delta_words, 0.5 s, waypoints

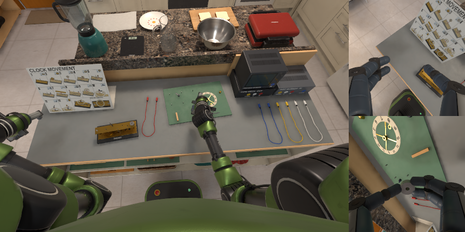R 120 842 493, -10 87 49, -26 45 -85, 15, tips 0 -17 128, 12 15 130, -12 15 130. L -561 585 253, -41 84 36, 66 0 75, 67, tips 0 43 145, 12 -41 147, -12 -41 147. Base. Camera 983, 0 90 45, 100 0 0

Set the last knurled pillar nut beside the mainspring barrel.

R left 4 up 1 tipaway 0 close 15t500505497i500496498m500494497 L left 6 down 2 near 1 tipaway 0 close 1t500500500i500500500m500500500 B500604500
